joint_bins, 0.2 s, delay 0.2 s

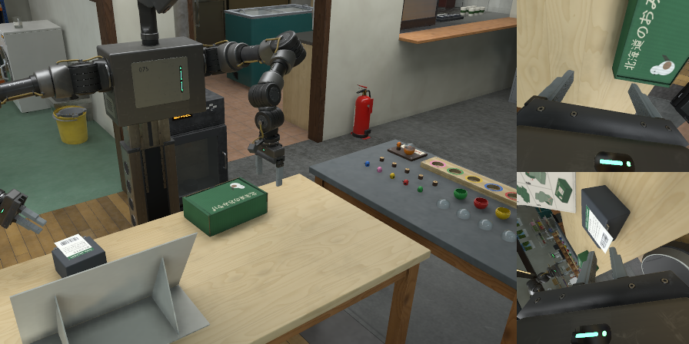R joints 99 93 -134 94 -16 38 -39, 417 -524 131, 50 65 -57, -35 -45 -82, 24. L joints 108 19 -126 92 -60 16 -103, 565 197 173, 0 0 -100, -100 -9 0, 100. Torso joints 779. Base. Camera 1807 -600 916, -77 47 -44, 52 85 0

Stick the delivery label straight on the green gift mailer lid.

78 112 138 109 206 135 167 57 129 129 128 129 128 128 128 231 126 128 128 128
